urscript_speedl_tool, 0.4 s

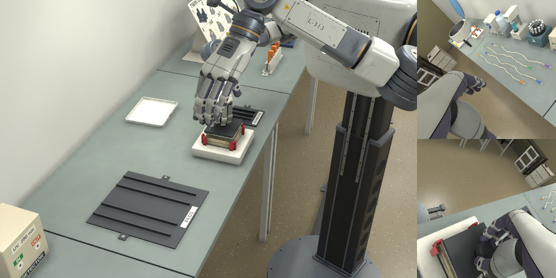R 39 931 1415, 0 100 0, 19 0 -98, 23, tips 15 27 124, 21 65 126, 4 66 126, -12 58 122, -27 60 110. L 12 534 866, 0 100 0, 66 0 75, 96, tips 15 12 123, 21 -106 124, 4 -106 125, -13 -107 122, -28 -104 102. Base. Camera 1051, -1 58 81, 100 2 0

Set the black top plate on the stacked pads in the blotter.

speedl(in_tool([-0.001, 0.000, 0.036, 0.00, 0.00, -0.02]), a=5) # right
rq_move(233) # right
set_thumb([0.000, 0.000, 0.000]) # right
set_index([0.000, 0.000, 0.000]) # right
set_middle([0.000, 0.000, 0.000]) # right
set_ring([0.000, 0.000, 0.000]) # right
set_little([0.000, 0.000, 0.000]) # right
speedl(in_tool([0.000, 0.000, 0.000, 0.00, 0.00, 0.00]), a=5) # left
rq_move(0) # left
set_thumb([0.000, 0.000, 0.000]) # left
set_index([0.000, 0.000, 0.000]) # left
set_middle([0.000, 0.000, 0.000]) # left
set_ring([0.000, 0.000, 0.000]) # left
set_little([0.000, 0.000, 0.000]) # left
set_base([0.000, 0.000, 0.000])
